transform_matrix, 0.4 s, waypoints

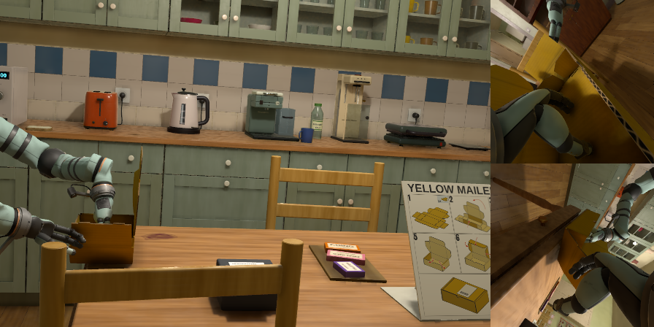R 522 -258 77, 91 -8 -40, 9 100 0, 49, tips 13 8 105, 18 71 105, 4 70 105. L 553 1 14, 14 2 -99, -25 97 -1, 64, tips 10 -1 104, 18 -79 105, 3 -77 105. Base. Camera 738 -1514 460, 11 98 -14, 99 -10 8
right matrix: -0.394 0.092 0.914 0.522 0.037 0.996 -0.084 -0.258 -0.918 0.001 -0.396 0.077; gripper: 0.049; thumb: 0.013 0.008 0.105; index: 0.018 0.071 0.105; middle: 0.004 0.070 0.105
left matrix: -0.957 -0.253 0.140 0.553 -0.252 0.967 0.022 0.001 -0.141 -0.014 -0.990 0.014; gripper: 0.064; thumb: 0.010 -0.001 0.104; index: 0.018 -0.079 0.105; middle: 0.003 -0.077 0.105
base: 0.000 0.000 0.000

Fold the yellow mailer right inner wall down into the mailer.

right matrix: -0.549 0.093 0.831 0.523 0.049 0.996 -0.079 -0.210 -0.834 -0.003 -0.551 0.107; gripper: 0.050; middle: 0.003 0.070 0.105
left matrix: -0.957 -0.254 0.139 0.555 -0.254 0.967 0.021 0.003 -0.140 -0.015 -0.990 0.003; gripper: 0.062; thumb: 0.013 -0.003 0.105; index: 0.018 -0.076 0.106; middle: 0.003 -0.076 0.105
